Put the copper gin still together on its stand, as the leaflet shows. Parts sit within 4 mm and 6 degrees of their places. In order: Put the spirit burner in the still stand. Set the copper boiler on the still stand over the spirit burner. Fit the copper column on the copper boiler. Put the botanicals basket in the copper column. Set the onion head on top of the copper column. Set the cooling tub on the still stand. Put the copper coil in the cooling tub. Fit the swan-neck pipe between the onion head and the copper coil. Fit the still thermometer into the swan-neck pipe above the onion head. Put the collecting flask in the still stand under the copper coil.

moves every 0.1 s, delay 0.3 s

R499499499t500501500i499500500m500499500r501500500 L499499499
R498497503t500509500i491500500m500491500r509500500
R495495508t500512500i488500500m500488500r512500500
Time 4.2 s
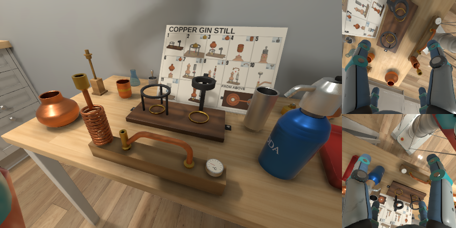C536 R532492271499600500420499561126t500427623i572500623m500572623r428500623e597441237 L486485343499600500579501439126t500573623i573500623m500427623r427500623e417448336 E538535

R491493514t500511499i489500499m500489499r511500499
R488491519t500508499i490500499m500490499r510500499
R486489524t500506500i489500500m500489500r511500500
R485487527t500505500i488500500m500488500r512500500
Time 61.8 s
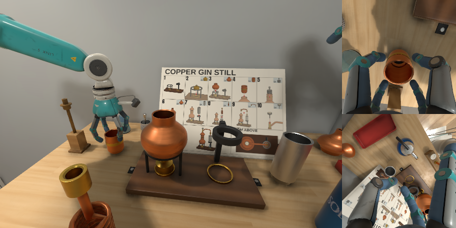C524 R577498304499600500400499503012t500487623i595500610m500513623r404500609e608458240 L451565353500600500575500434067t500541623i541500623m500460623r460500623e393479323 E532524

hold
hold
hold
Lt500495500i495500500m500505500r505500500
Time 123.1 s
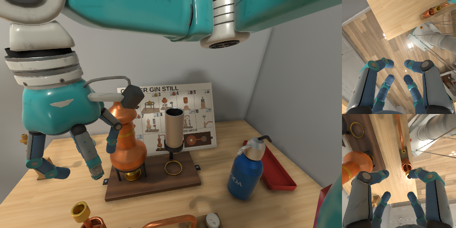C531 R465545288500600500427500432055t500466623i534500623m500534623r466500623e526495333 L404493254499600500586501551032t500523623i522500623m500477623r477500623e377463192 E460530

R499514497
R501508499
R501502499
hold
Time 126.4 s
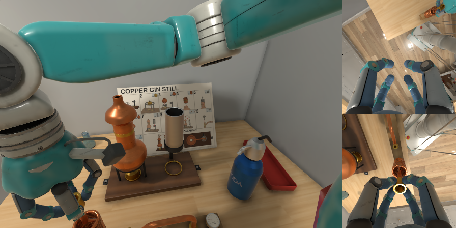C531 R461557282500600500427500432018t500485623i516500623m500517623r485500623e519502326 L404493254499600500586501551032t500523623i522500623m500477623r477500623e377463192 E460530

R522460529
R523462531
R523464531
R523464531e532471516
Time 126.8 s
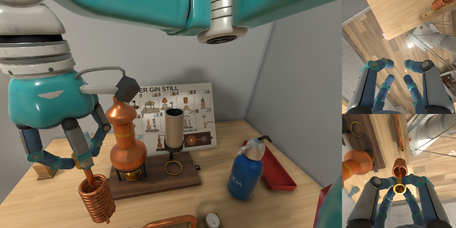C531 R467539290500600500427500432018t500486623i516500622m500517622r485500623e524493332 L404493254499600500586501551032t500523623i522500623m500477623r477500623e377463192 E460530

R523464532e533464514
R522464531
R523464531
R523463531
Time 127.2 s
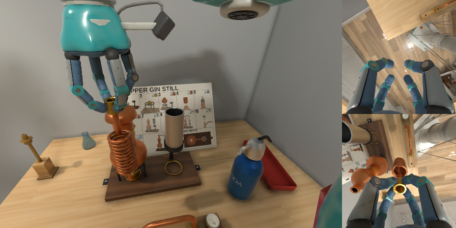C531 R477523305500600500427500432018t500486623i516500622m500517622r485500623e538482340 L404493254499600500586501551032t500523623i522500623m500477623r477500623e377463192 E460530

R523463532e534469502
R523464532500501500500e531469499
R523465532e530479498
R524469532e529480496
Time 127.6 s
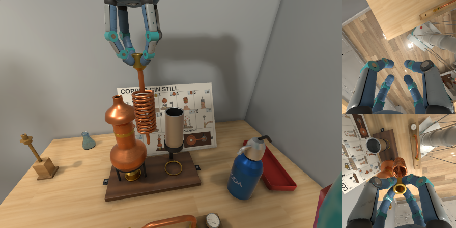C531 R487508319500600500427500431018t500486623i516500622m500517622r485500623e552470344 L404493254499600500586501551032t500523623i522500623m500477623r477500623e377463192 E460530

R524475533e528478494
R520490527e522489495
R515504520
R509512511
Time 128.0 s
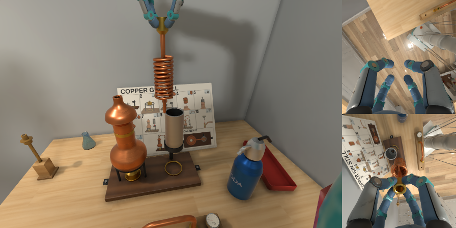C531 R497494334499600500427499432018t500486623i516500622m500517622r485500623e566459343 L404493254499600500586501551032t500523623i522500623m500477623r477500623e377463192 E460530

R504512504
R501508500
R500501499500500500500
hold
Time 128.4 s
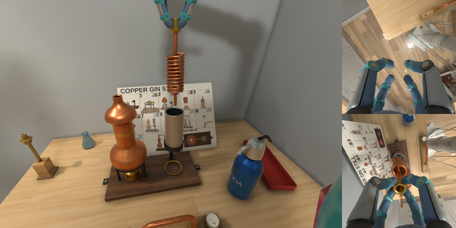C531 R502496342500600500427500432018t500486623i516500622m500517622r485500623e574457341 L404493254499600500586501551032t500523623i522500623m500477623r477500623e376462192 E460530

hold
R501504498
R501510498
R501515498499500500500
